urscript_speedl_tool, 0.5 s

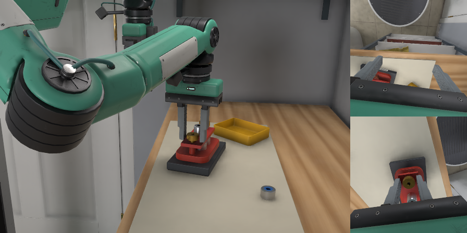R 41 296 775, 0 100 0, -95 0 32, 34. L -89 200 973, 0 100 0, 23 0 97, 110. Camera 382, 0 31 95, 100 -1 0

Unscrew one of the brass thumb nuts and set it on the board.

speedl(in_tool([0.000, 0.000, 0.000, 0.00, 0.00, -0.14]), a=5) # right
rq_move(255) # right
speedl(in_tool([0.000, 0.000, 0.000, 0.00, 0.00, 0.00]), a=5) # left
rq_move(0) # left
